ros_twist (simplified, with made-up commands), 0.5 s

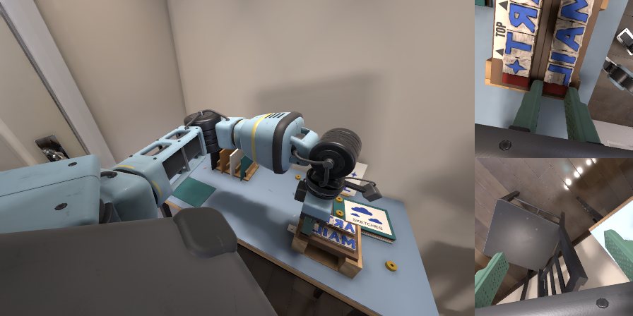R 386 -191 325, 0 0 -100, 0 100 0, 110. L 452 189 86, 2 0 -100, -88 -47 -2, 26. Base. Head 57 35. Camera 172 74 454, 44 69 -57, 84 -54 0

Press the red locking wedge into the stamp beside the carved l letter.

right_twist: {linear: {x: 0.000, y: 0.000, z: 0.000}, angular: {x: 0.00, y: 0.00, z: 0.00}}
right_gripper: {position: 0.110}
left_twist: {linear: {x: 0.001, y: 0.000, z: -0.007}, angular: {x: 0.01, y: 0.00, z: 0.00}}
left_gripper: {position: 0.000}
cmd_vel: {linear: {x: 0.000, y: 0.000}, angular: {z: 0.000}}
head: {pan: 0.00, tilt: 0.00}
